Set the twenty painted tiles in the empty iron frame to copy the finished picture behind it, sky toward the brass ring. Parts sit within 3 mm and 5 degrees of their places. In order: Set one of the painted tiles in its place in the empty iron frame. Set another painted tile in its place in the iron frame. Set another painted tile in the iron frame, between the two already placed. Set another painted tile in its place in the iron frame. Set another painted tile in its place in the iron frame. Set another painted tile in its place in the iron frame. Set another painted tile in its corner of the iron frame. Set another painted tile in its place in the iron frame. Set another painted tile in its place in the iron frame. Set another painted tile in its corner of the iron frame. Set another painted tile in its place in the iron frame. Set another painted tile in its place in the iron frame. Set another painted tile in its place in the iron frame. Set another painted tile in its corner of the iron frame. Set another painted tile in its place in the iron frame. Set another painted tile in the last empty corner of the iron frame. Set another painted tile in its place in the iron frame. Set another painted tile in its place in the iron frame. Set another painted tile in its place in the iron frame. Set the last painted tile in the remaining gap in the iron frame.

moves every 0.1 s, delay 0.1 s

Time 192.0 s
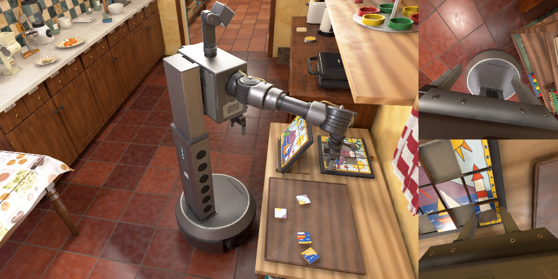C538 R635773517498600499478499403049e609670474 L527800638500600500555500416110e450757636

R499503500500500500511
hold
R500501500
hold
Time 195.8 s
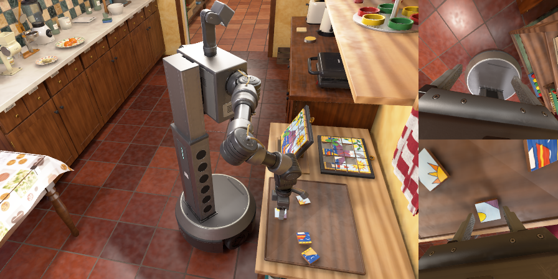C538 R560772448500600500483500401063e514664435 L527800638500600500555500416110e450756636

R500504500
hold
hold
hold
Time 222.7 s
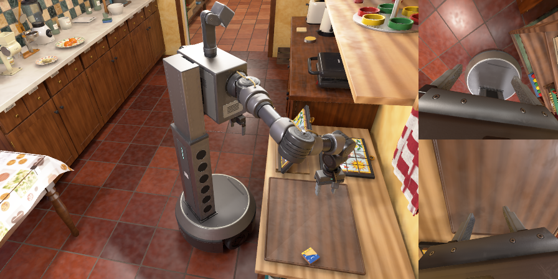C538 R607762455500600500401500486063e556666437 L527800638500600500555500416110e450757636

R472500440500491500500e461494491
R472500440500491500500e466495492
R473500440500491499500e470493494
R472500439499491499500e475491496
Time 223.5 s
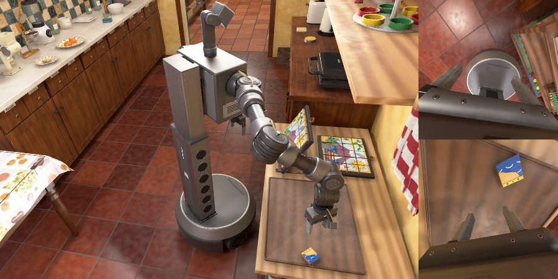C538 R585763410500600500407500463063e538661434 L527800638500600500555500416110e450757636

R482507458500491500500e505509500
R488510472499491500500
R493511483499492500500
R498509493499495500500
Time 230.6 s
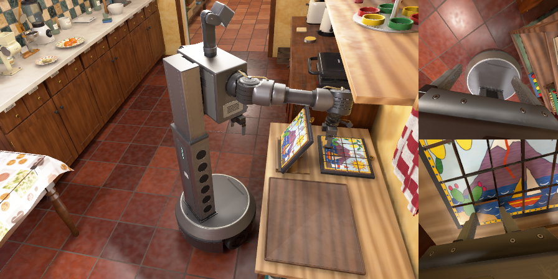C538 R644769556500600499478499402049e623671507 L527800638500600500555500416110e450757636

R500507500
hold
R499502500500500500511
hold
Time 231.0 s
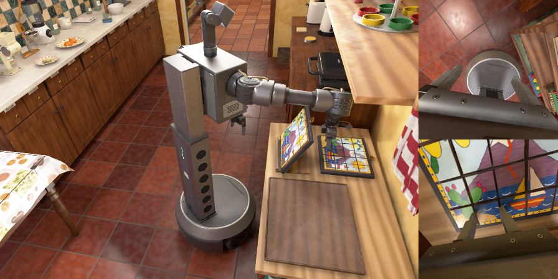C538 R644771556500600499478499402049e623672508 L527800638500600500555500416110e450757636

hold
hold
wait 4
R500491500
R500481500
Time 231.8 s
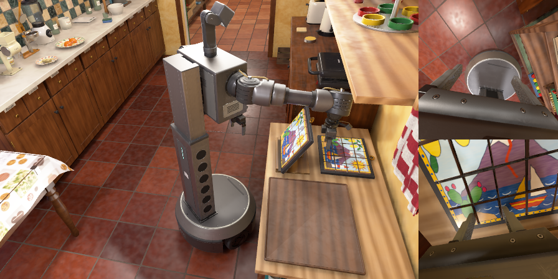C538 R643772556500600499478499402060e623672508 L527800638500600500555500416110e450757636

R500467500
R500459500
R500454500e500471493
R500456500e499467497
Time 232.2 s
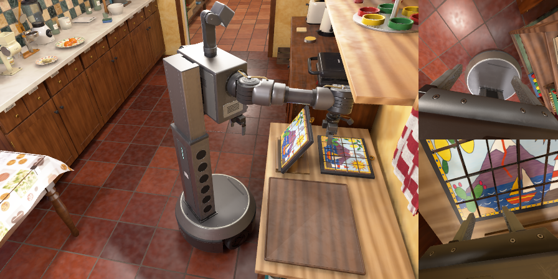C538 R644759556501600500478500402060e623664505 L527800638500600500555500416110e450757636

R500465500e499469499
R500475500e499476502
R500487500e499484500
hold
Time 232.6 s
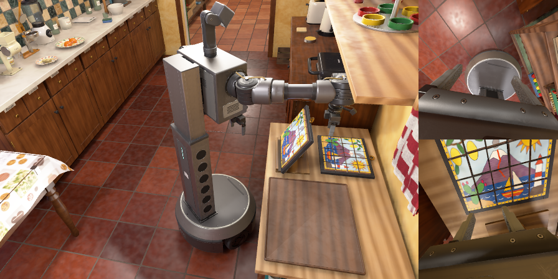C538 R644746556500600499478499402060e623654504 L527800638500600500555500416110e450757636

hold
hold
hold
hold
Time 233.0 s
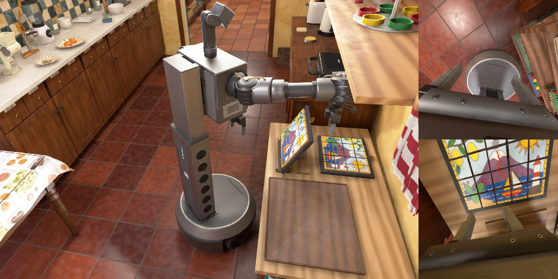C538 R644746556500600499478499402060e623654505 L527800638500600500555500416110e450757636

hold
hold
hold
hold
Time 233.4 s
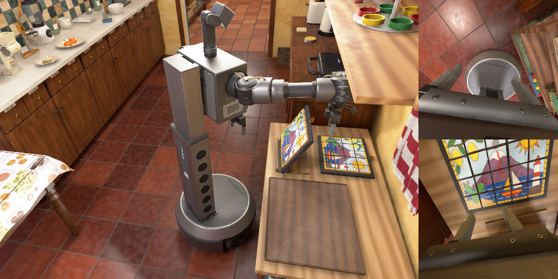C538 R644746556500600499478499402060e623654505 L527800638500600500555500416110e450757636

hold
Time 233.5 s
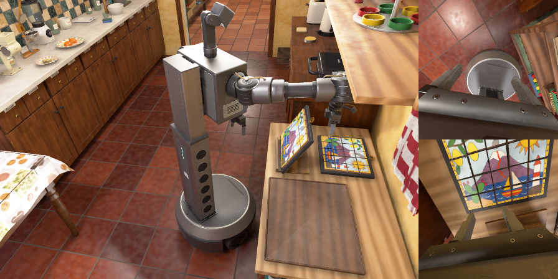C538 R644746556500600499478499402060e623654505 L527800638500600500555500416110e450757636

hold
hold
hold
hold
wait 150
done
